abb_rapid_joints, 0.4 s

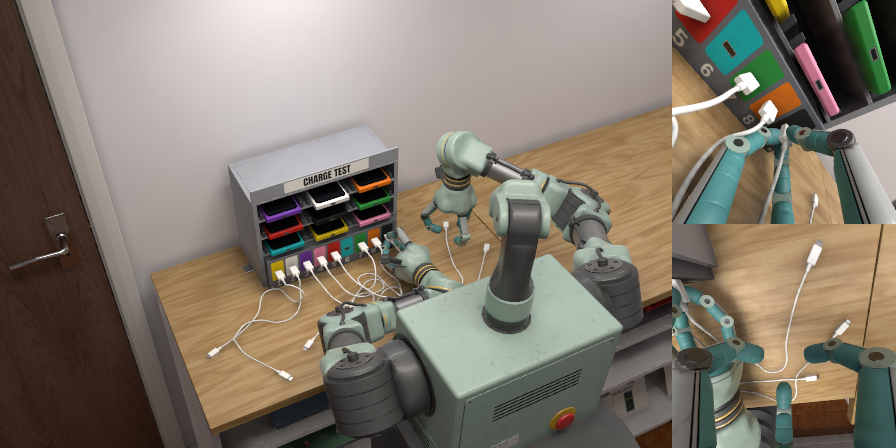R joints 63 37 -53 92 122 -140 -134, 532 -252 89, 0 0 -100, -62 -79 0, 48, tips 0 -32 132, 28 16 132, -28 16 132. L joints 53 -10 -95 66 1 -98 -52, 616 -137 48, 99 2 -13, 13 -5 99, 2, tips 0 11 143, 4 -7 144, -5 -6 144. Torso joints 392. Base. Camera -543 495 1253, 69 -30 -66, -42 -91 -3
T_ROB_R: MoveAbsJ [63.3,36.9,-53.4,91.6,122.1,-140.2,-133.8], vmax, fine, tool0;
T_ROB_R: g_MoveTo 47.8;
T_ROB_R: Set_thumb [0.0,-31.8,132.5];
T_ROB_R: Set_index [27.9,15.8,132.4];
T_ROB_R: Set_middle [-27.6,16.0,132.2];
T_ROB_L: MoveAbsJ [52.9,-10.5,-94.6,66.3,1.3,-98.4,-52.4], vmax, fine, tool0;
T_ROB_L: g_MoveTo 2.2;
T_ROB_L: Set_thumb [0.0,11.0,142.6];
T_ROB_L: Set_index [4.1,-7.0,144.3];
T_ROB_L: Set_middle [-5.1,-6.5,144.3];
Set_torso [391.6];
Set_base [0.0,0.0,0.0];

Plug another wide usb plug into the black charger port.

T_ROB_R: MoveAbsJ [63.3,37.0,-53.4,91.8,122.2,-140.1,-133.6], vmax, fine, tool0;
T_ROB_R: g_MoveTo 48.0;
T_ROB_R: Set_index [27.9,15.8,132.1];
T_ROB_R: Set_middle [-27.7,15.6,131.8];
T_ROB_L: MoveAbsJ [52.0,-11.2,-95.8,63.8,-2.4,-99.0,-49.5], vmax, fine, tool0;
T_ROB_L: g_MoveTo 43.9;
T_ROB_L: Set_thumb [0.0,-19.4,120.0];
T_ROB_L: Set_index [-31.2,17.8,103.1];
T_ROB_L: Set_middle [30.5,18.2,103.1];
Set_base [0.7,-0.1,0.0];
